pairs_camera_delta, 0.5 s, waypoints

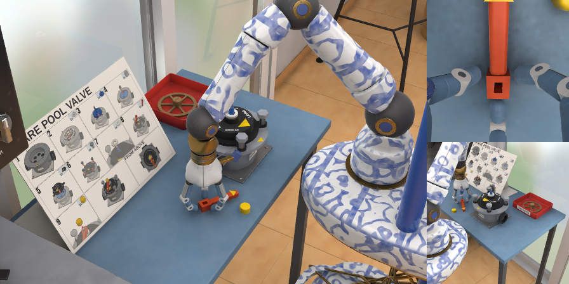R -22 149 1644, 1 76 65, -1 65 -76, 39, tips 0 -27 146, 23 14 146, -24 14 147. Base. Camera 1195, 0 -76 -64

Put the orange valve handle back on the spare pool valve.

position x=+0 y=+2 z=+1 rotation rx=+0.0 ry=+0.2 rz=+0.6 grip=-16 thumb thumb_x=+0 thumb_y=+8 thumb_z=+0 index index_x=-7 index_y=-5 index_z=+0 middle middle_x=+7 middle_y=-5 middle_z=+0 | base forward=+0 left=+0 turn_left=+0.0
